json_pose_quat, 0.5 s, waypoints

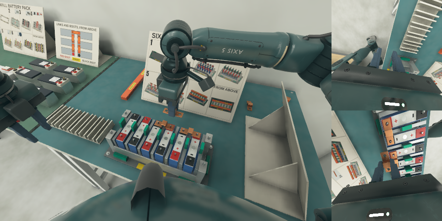R 417 -56 159, -1 -1 -100, -89 45 0, 19. L 350 299 179, 0 -1 -100, 90 -43 0, 29. Base. Head -5 47. Camera 109 -6 492, 68 -6 -73, -8 -100 0
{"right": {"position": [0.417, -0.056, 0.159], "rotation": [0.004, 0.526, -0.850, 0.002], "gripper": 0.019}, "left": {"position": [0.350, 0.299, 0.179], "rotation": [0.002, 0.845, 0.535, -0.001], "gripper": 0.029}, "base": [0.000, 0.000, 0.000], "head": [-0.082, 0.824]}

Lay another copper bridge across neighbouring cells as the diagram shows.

{"right": {"position": [0.439, 0.044, 0.142], "rotation": [0.000, 0.534, -0.845, 0.000], "gripper": 0.000}, "left": {"rotation": [0.003, 0.845, 0.535, -0.002]}}
